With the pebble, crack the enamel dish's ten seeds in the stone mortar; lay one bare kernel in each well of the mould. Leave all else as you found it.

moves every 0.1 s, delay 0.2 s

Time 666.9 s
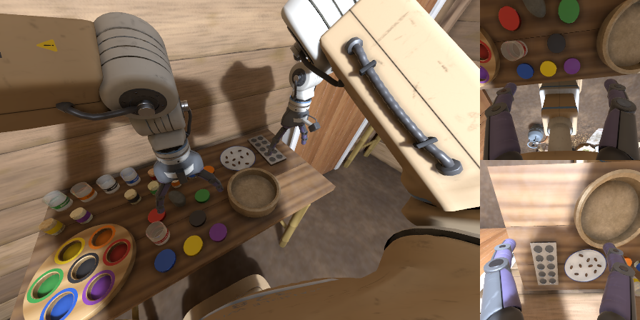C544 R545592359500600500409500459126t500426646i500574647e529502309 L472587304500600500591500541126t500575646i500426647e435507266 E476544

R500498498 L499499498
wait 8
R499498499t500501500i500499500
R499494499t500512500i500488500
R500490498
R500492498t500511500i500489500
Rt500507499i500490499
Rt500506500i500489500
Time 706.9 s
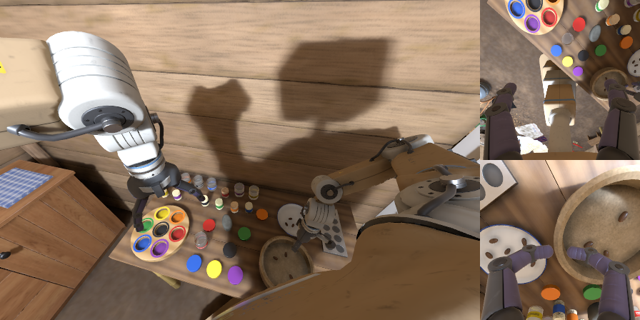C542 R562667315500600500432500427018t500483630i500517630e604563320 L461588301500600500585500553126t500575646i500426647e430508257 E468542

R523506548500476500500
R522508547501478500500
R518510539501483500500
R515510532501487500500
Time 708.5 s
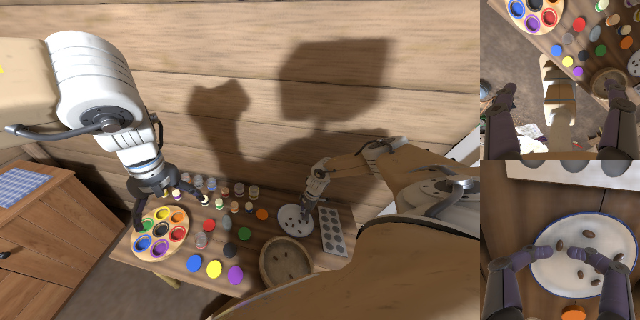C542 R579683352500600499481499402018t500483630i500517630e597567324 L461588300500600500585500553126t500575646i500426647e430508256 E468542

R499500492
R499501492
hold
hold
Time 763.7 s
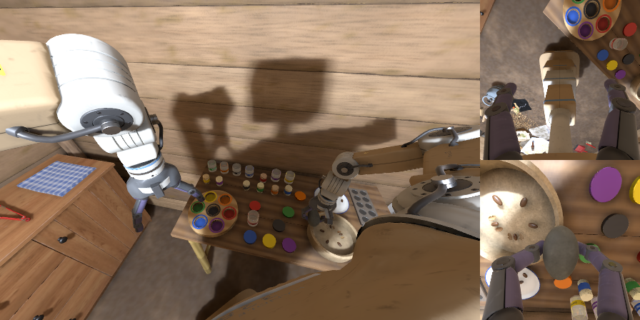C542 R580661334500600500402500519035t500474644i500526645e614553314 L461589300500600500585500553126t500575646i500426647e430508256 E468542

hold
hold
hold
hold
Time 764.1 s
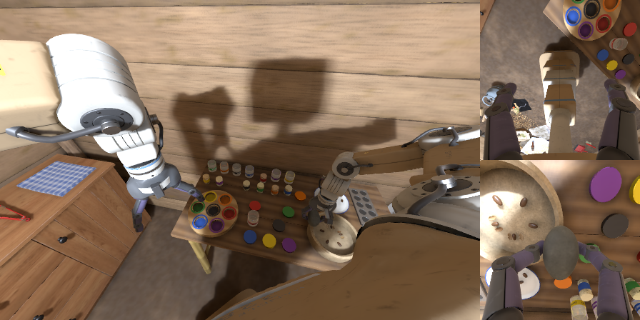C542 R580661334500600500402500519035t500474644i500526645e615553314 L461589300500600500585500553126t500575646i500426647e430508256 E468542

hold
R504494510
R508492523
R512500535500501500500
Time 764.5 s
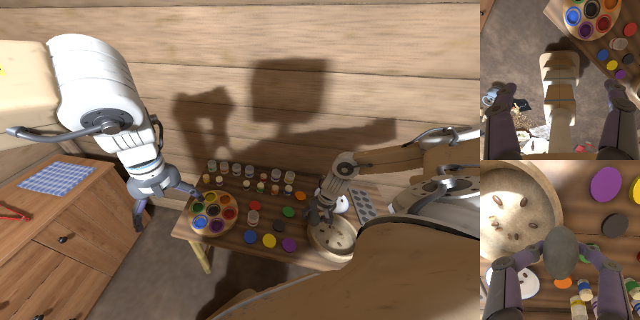C542 R580661334500600500402500519035t500474644i500526646e615553314 L461589300500600500585500553126t500575646i500426647e430508256 E468542

R514511542
R512525536500501500500
R507535524
R504536513
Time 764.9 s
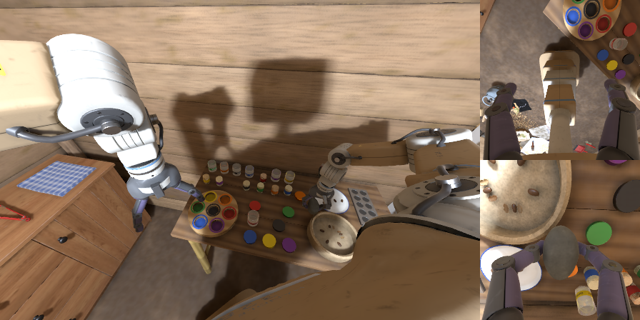C542 R586664351500600500402500520035t500474644i500526645e611556317 L461589301500600500585500553126t500575646i500426647e430508256 E468542

R502530504e479522507
R501522500
R500514499t500524491i500462482
R500507498t500508498i500486496
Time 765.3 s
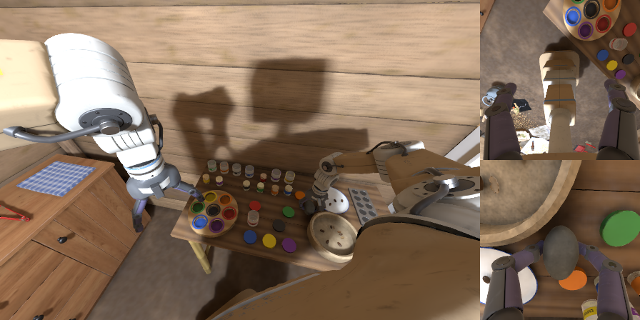C542 R588679356500600499402500521035t500474644i500526646e601567321 L461589300500600500585500553126t500575646i500426647e430508256 E468542

Rt500499500i500501500
Rt500497500i500503500
Rt500496499i500505500
Rt500491500i500510500
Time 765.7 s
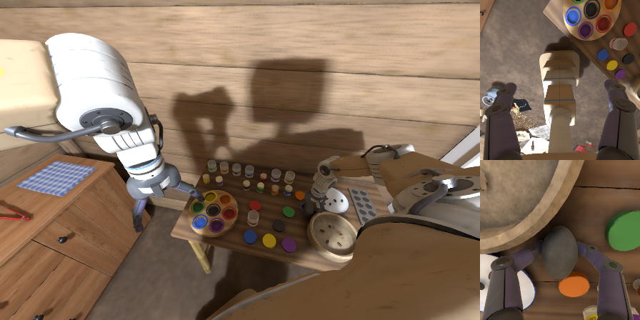C542 R588682356500600500402500521037t500472645i500526646e599570321 L461589300500600500585500553126t500575646i500426647e430508256 E468542

Rt500491501i500509501
Rt500494502i500508501
Ri500505501
Ri500505501
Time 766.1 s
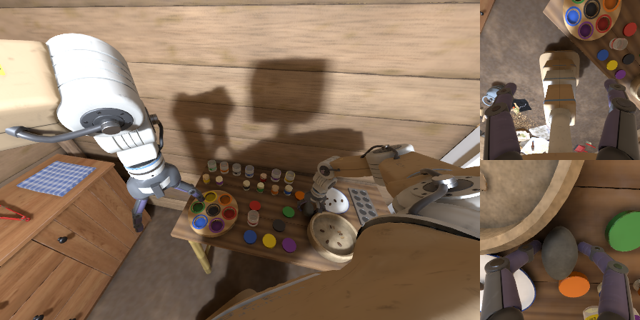C542 R588683356500600500402500521055t500463645i500535646e599570321 L461589300500600500585500553126t500575646i500426647e430508256 E468542

R499497498
R499490499
R499483499i500501500
R499486499i500498500
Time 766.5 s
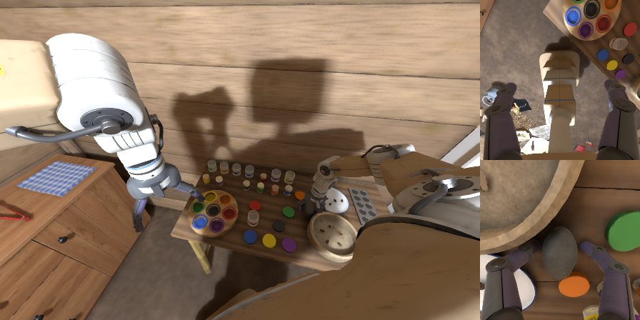C542 R588682356500600500402500521060t500462646i500538647e599570321 L461589300500600500585500553126t500575646i500426647e430508256 E468542

hold
Ri500497500
R500498499
hold
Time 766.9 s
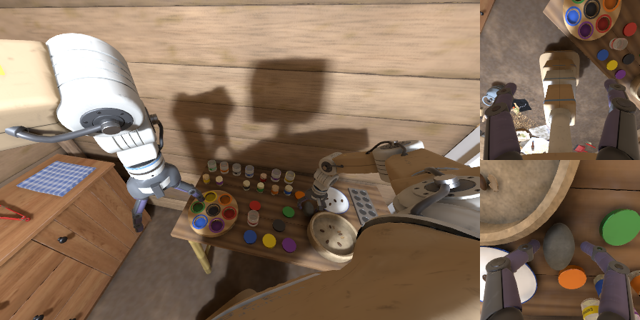C542 R588678356500600500402500521060t500462646i500538647e601567321 L461589300500600500585500553126t500575646i500426647e430508256 E468542

Rt500505500i500495500
Ri500495500
Rt500505500i500494500
Rt500506500i500494500
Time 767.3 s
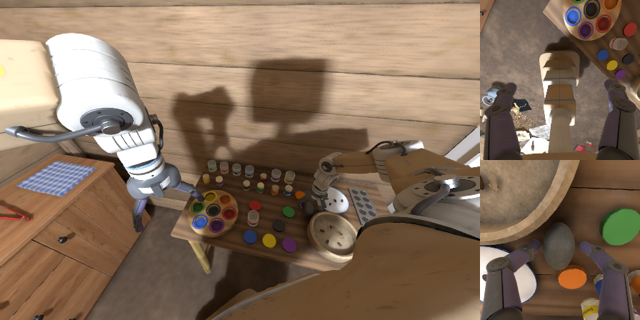C542 R588678356500600500402500521054t500464646i500535647e601567321 L461589300500600500585500553126t500575646i500426647e430508256 E468542

Rt500506500i500494500
Rt500502500i500494500
Rt500501499i500498499
Rt500514496i500479494
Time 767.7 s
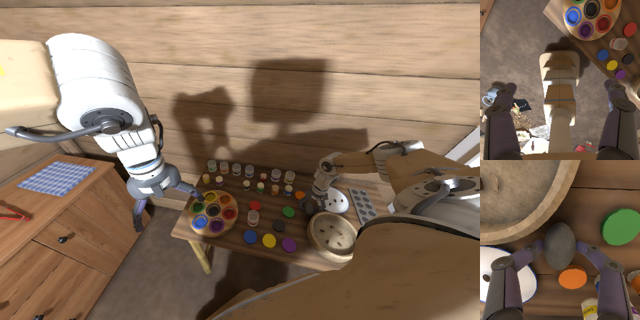C542 R588678356500600500402500521043t500470647i500530647e601567321 L461589300500600500585500553126t500575646i500426647e430508256 E468542

Rt500528489i500462483
Rt500537483i500451472
hold
Rt500535484i500451472
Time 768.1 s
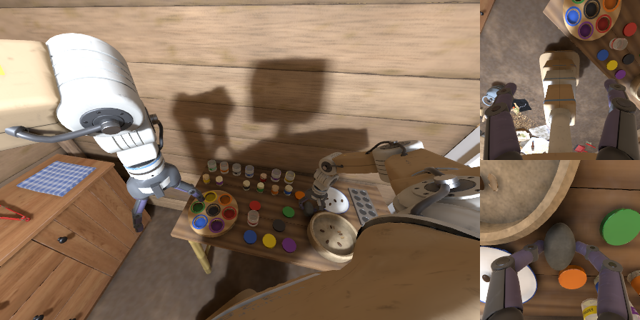C542 R588678356500600500402500521039t500471646i500527647e601567321 L461589300500600500585500553126t500575646i500426647e430508256 E468542

hold
hold
hold
hold
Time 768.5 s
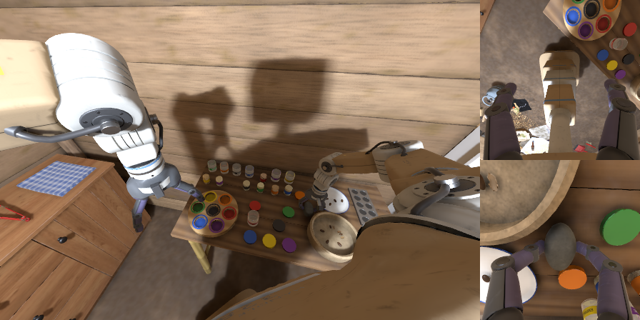C542 R588678356500600500402500521038t500472645i500528646e601567321 L461589300500600500585500553126t500575646i500426647e430508256 E468542

R500496499
hold
hold
hold
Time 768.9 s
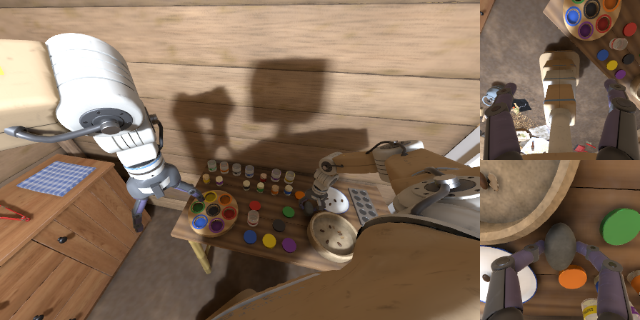C542 R588678357500600500402500521038t500472645i500528646e601567321 L461589300500600500585500553126t500575646i500426647e430508256 E468542

hold
R499484498
R499469497500501500500
R501456490500505500500
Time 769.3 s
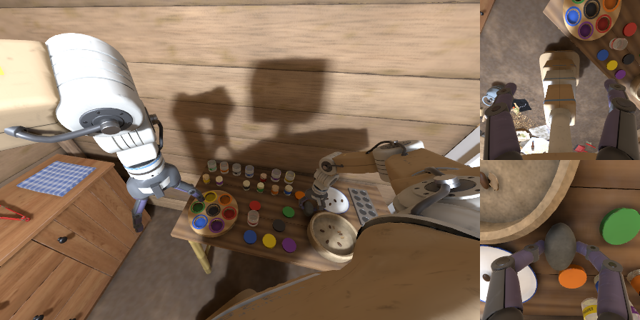C542 R588677356500600500402500521038t500472645i500528646e601567321 L461589300500600500585500553126t500575646i500426647e430508256 E468542

R503447482500509500500
R505451469500512500500
R506458457500515500500
R508470448499517501500
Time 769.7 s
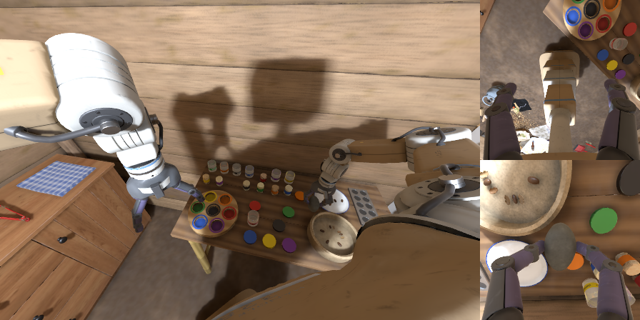C542 R588658351500600501405500530038t500472645i500528646e610555317 L461589300500600500585500553126t500575646i500426647e430508256 E468542

R509480444499516501500
R507488448499513501500
R506493456499510500500
R505496465499507500500
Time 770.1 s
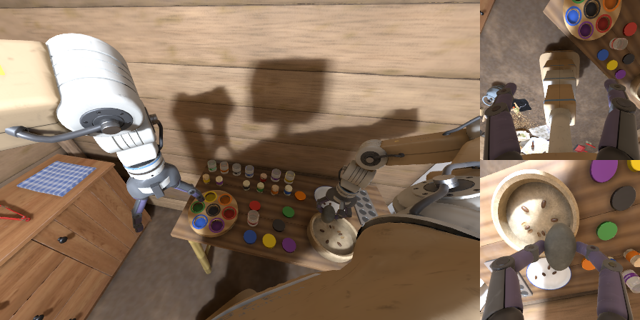C542 R592648330500600501414500551038t500472645i500528646e622540306 L461589300500600500585500553126t500575646i500426647e430508256 E468542

R503498475499504501500e505494490
R502498485499502501500
hold
hold
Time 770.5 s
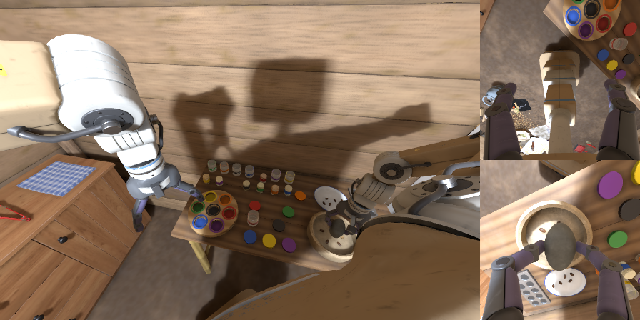C542 R594647318500600500419500559038t500472645i500528646e625534300 L461589301500600500585500553126t500575646i500426647e430508257 E468542

hold
R499498499
hold
R499499499
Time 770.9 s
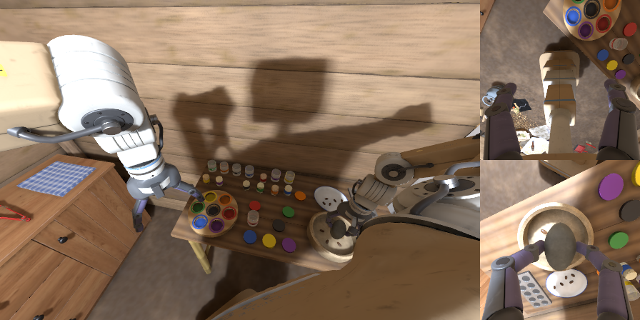C542 R594647317499600500419500559038t500472645i500528646e625534299 L461589301500600500585500553126t500575646i500426647e430508257 E468542

hold
R500499499
hold
hold
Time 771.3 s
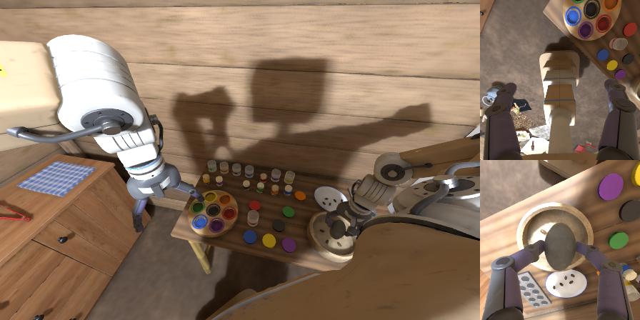C542 R594647317499600500419500559038t500472645i500528646e625534300 L461589301500600500585500553126t500575646i500426647e430508257 E468542

hold
hold
hold
hold
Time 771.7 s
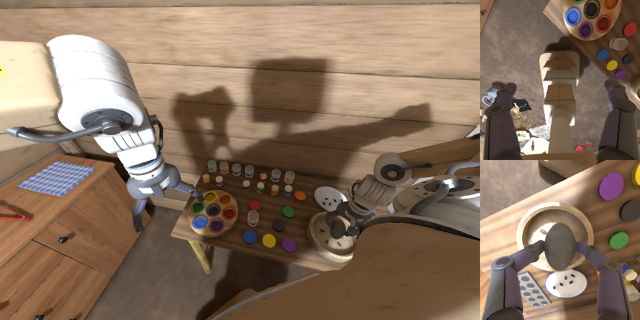C542 R594648317499600499419500559038t500472645i500528646e625534300 L461589301500600500585500553126t500575646i500426647e430508257 E468542

hold
hold
hold
hold
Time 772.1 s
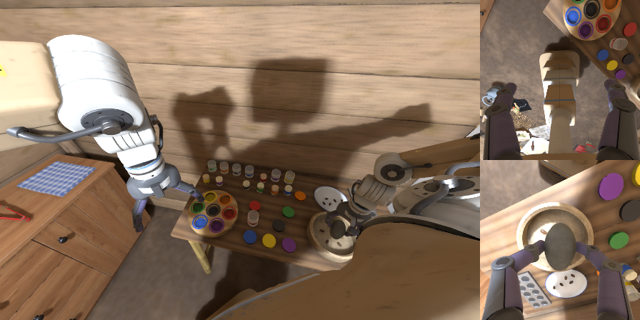C542 R594648317499600499419500559038t500472645i500528646e625534300 L461589301500600500585500553126t500575646i500426647e430508257 E468542

hold
R499556498
R499607498
R501545497501500499500
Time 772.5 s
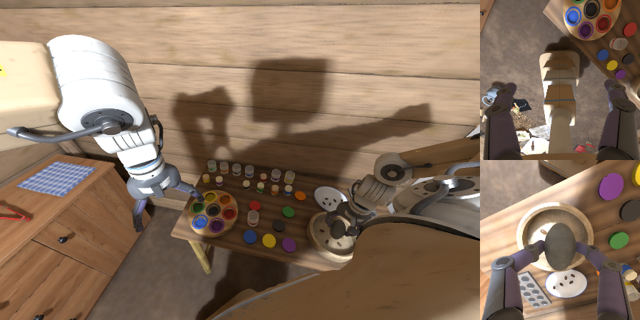C542 R594650318499600500420499559038t500473645i500528646e625535300 L461589301500600500585500553126t500575646i500426647e430508257 E468542

R500433498t500532486i500452472
R492416505501494500500
R481470520500482500500
R472516536500474499500
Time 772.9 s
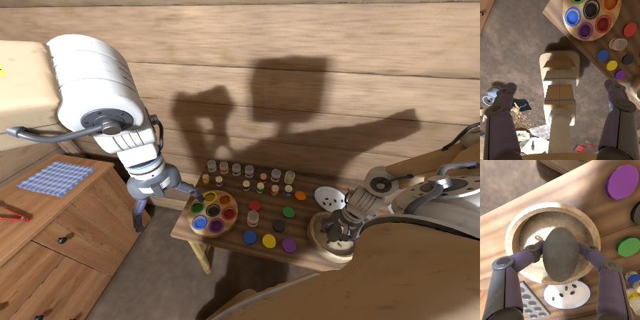C542 R593654317500600500419500558034t500475644i500525645e622542304 L461589300500600500585500553126t500575646i500426647e429508256 E468542

R467530543500471499500
R474522532500477500500
R488508512
R497499499
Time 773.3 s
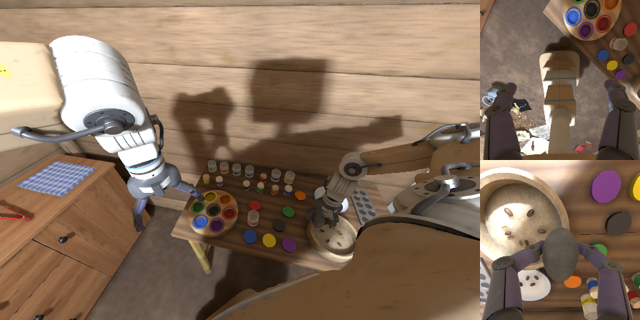C542 R582660332500600500403500525034t500475644i500525645e617549312 L461589301500600500585500553126t500575646i500426647e430508256 E468542

R500496496501500500500
hold
hold
hold
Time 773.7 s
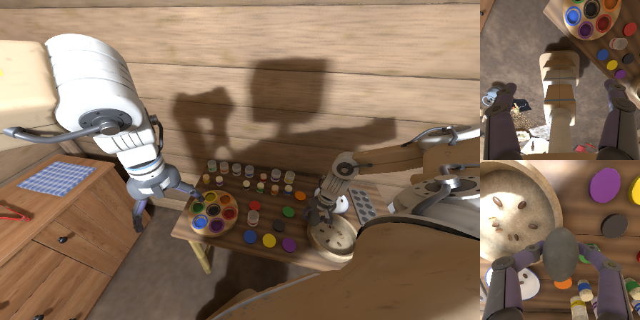C542 R580661334500600500402500520034t500475644i500525645e614552314 L461589300500600500585500553126t500575646i500426647e429508257 E468542

hold
hold
hold
hold
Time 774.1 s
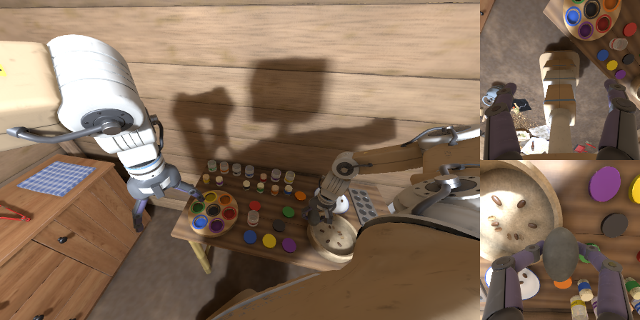C542 R580661334500600500402500520034t500475644i500525645e614552314 L461589300500600500585500553126t500575646i500426647e430508256 E468542

hold
hold
R499498499
R500497502
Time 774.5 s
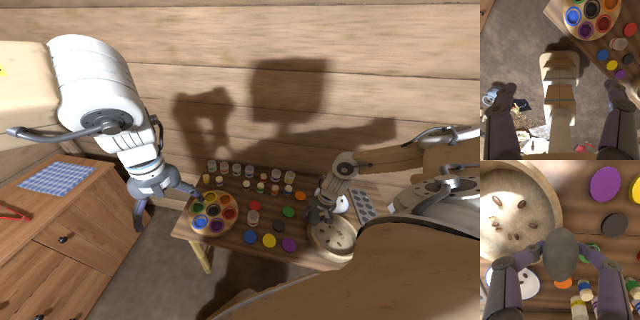C542 R580661334500600500402500520034t500475644i500525645e614552314 L461589301500600500585500553126t500575646i500426647e430508256 E468542

R504494511
R509493523
R513501535
R514513540
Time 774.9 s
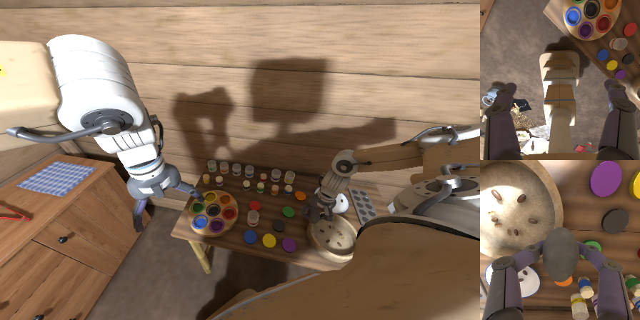C542 R581660338500600500402500520034t500475644i500525645e614552314 L461589301500600500585500553126t500575646i500426647e430508256 E468542

R511527533
R508535523501501499500
R504534511
R502529503
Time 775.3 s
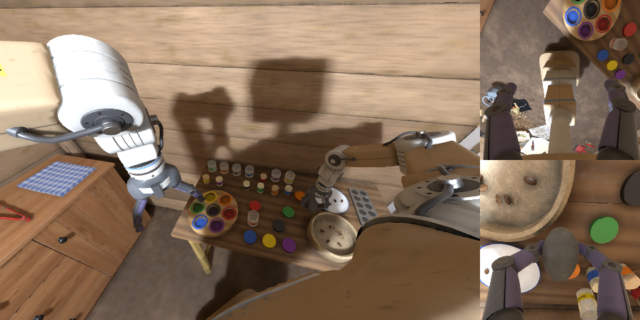C542 R587669353499600499402499520034t500475644i500525645e608559319 L461589300500600500585500553126t500575646i500426647e430508256 E468542

R501521499
R500514498t500522492i500464483
R500506498t500507498i500488497
Rt500499500i500501500
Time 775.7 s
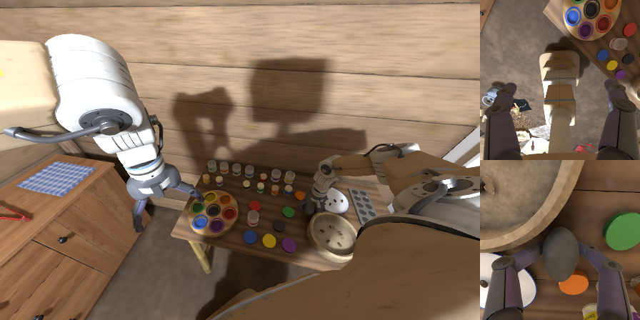C542 R588682355500600500402500521034t500475644i500525645e600569321 L461589300500600500585500553126t500575646i500426647e430508256 E468542

Rt500497500i500503500
Rt500496500i500506500
Rt500491501i500511501
Rt500490501i500512501
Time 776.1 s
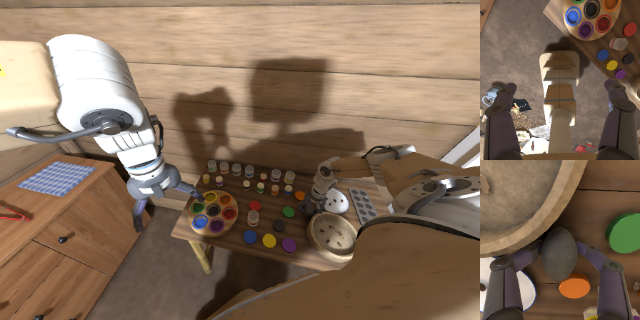C542 R588683355500600500402500521040t500471645i500527646e599570321 L461589300500600500585500553126t500575646i500426647e430508256 E468542

Rt500494501i500511501
Rt500499500i500509500
Rt500501500i500507500
R499497499
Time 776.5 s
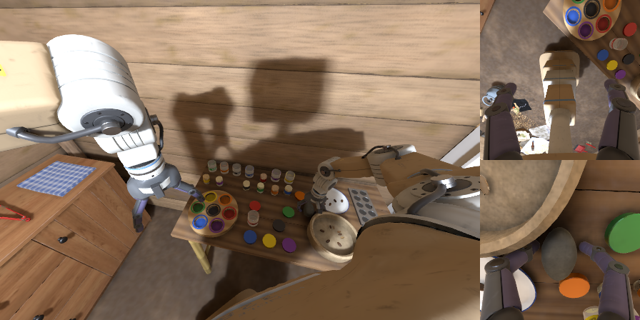C542 R588683356500600500402500521059t500462646i500537646e599570321 L461589300500600500585500553126t500575646i500426647e430508256 E468542

R499489501i500502501
R499483503i500497500
R500487501i500495500
Ri500495500
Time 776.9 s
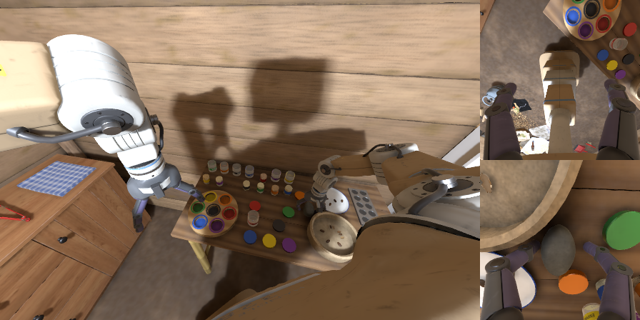C542 R588681356500600500402500521063t500463646i500543646e600569321 L461589300500600500585500553126t500575646i500426647e430508256 E468542

hold
Rt500505500i500495500
Ri500495500
Rt500505500i500495500
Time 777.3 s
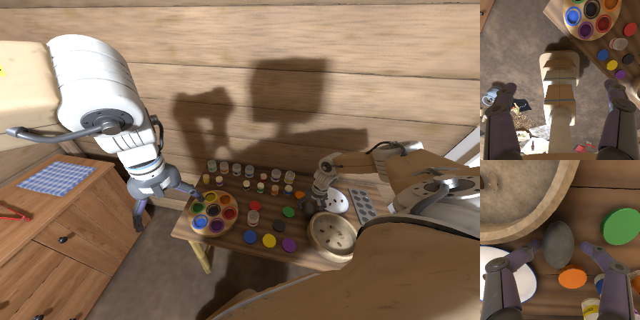C542 R588678357500600500402500521058t500463646i500538646e601567321 L461589300500600500585500553126t500575646i500426647e430508256 E468542

Rt500505500i500495500
Rt500499500i500495500
Rt500499500i500495500
Ri500495500
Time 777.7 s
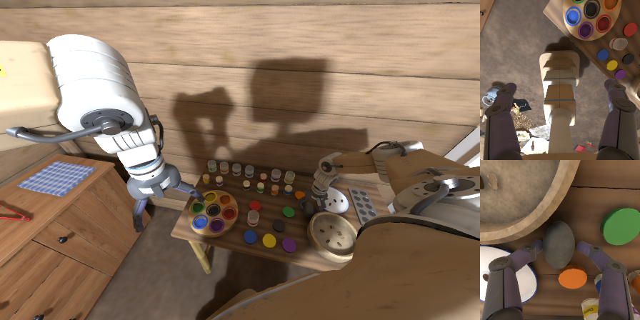C542 R588678357500600500402500521047t500468646i500532647e601567321 L461589300500600500585500553126t500575646i500426647e430508256 E468542

Ri500495500
Ri500499500
Rt500510498i500486496
Rt500523494i500469488
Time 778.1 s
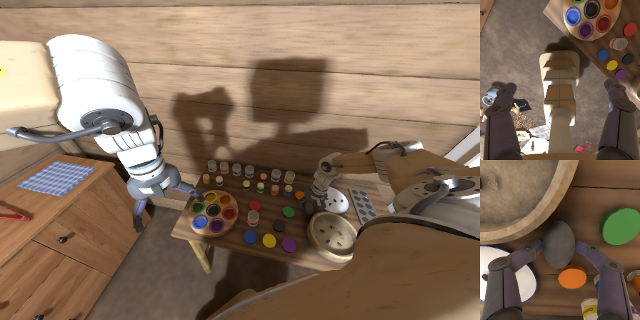C542 R588678357500600500402500521045t500467646i500528647e601567321 L461589300500600500585500553126t500575646i500426647e430508256 E468542

Rt500534486i500455475
Rt500534485i500453473
Rt500535485i500452473
Ri500452472
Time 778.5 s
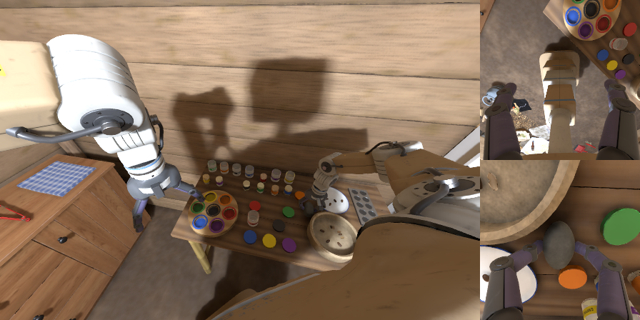C542 R588678357500600500402500521039t500470645i500526646e601567321 L461589300500600500585500553126t500575646i500426647e430508256 E468542

hold
hold
hold
hold
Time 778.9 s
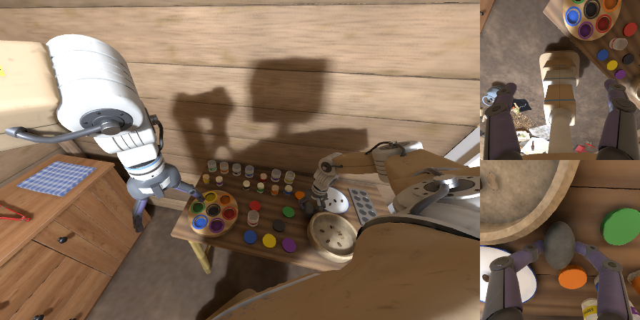C542 R588679357500600500402500521039t500471645i500526646e601567321 L461589300500600500585500553126t500575646i500426647e430508256 E468542

R500496498
hold
hold
R499497499
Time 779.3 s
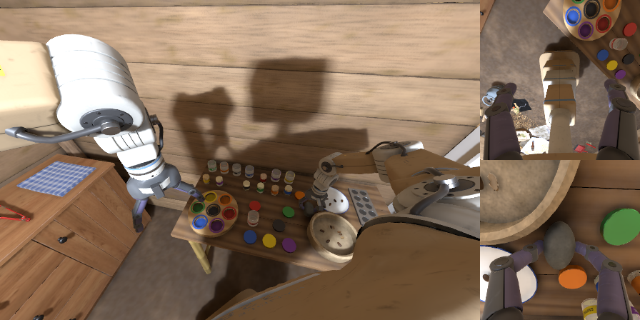C542 R588678356500600500402500521039t500471645i500526646e601567321 L461589300500600500585500553126t500575646i500426647e430508256 E468542

R499496499
R500487498500499500500
R500474498500496500500
R501459496500486500500
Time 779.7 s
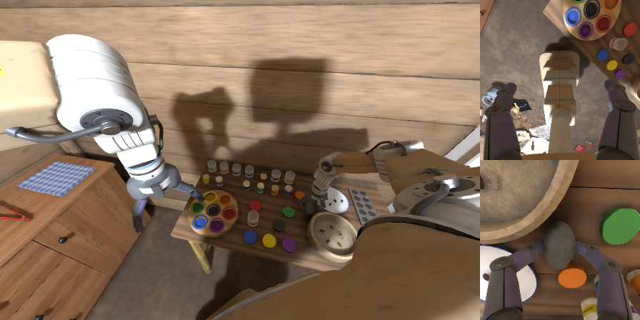C542 R588678356500600500402500521039t500471645i500526646e601567321 L461589300500600500585500553126t500575646i500426647e430508256 E468542

R503449493500475500500
R506445488500468500500
R508448483499465500500
R512458477499467500500
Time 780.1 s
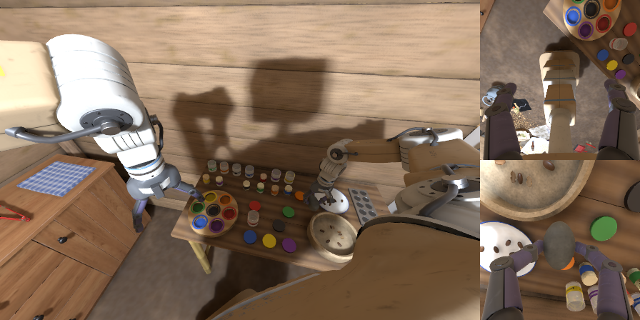C542 R589660355500600501400500494039t500471645i500526646e609556319 L461589300500600500585500553126t500575646i500426647e430508256 E468542

R515470473500472500500
R514482474500480500500
R511492478499488500500
R507496486499494500500
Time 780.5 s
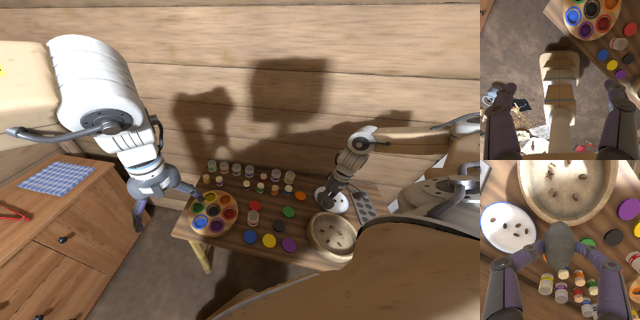C542 R594644346500600501413501451039t500471645i500526646e619544310 L461589300500600500585500553126t500575646i500426647e430508256 E468542

R502497494
hold
hold
hold
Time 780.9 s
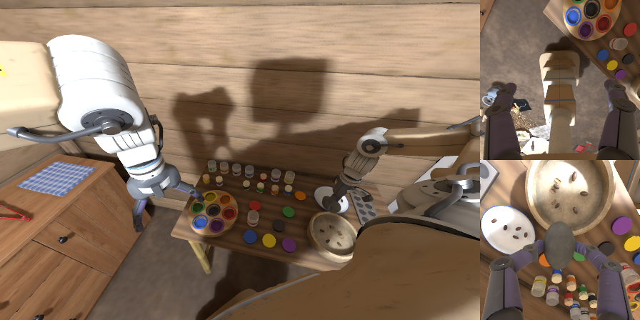C542 R597643341500600500417500445039t500471645i500526646e622540306 L461589301500600500585500553126t500575646i500426647e430508256 E468542

hold
R500498498
R500499499
hold
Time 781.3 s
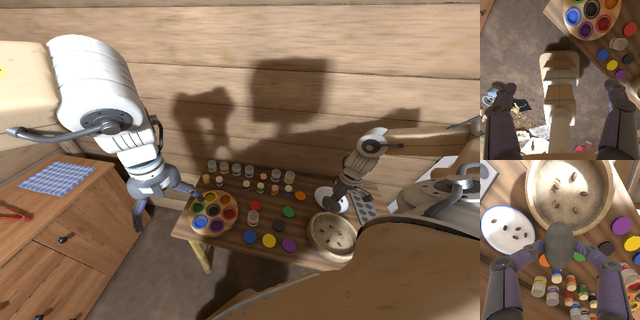C542 R597643341500600500417500445039t500471645i500526646e622540306 L461589300500600500585500553126t500575646i500426647e430508256 E468542

hold
hold
hold
B497503501
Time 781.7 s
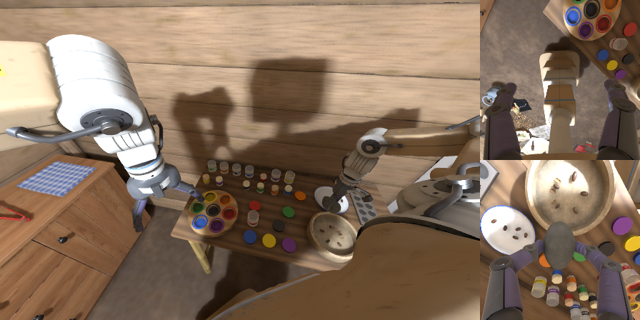C542 R597644341500600500417500445039t500471645i500526646e622540306 L461589301500600500585500553126t500575646i500426647e430508256 E468542

B488511502
B478519503
B474522504
B479518503
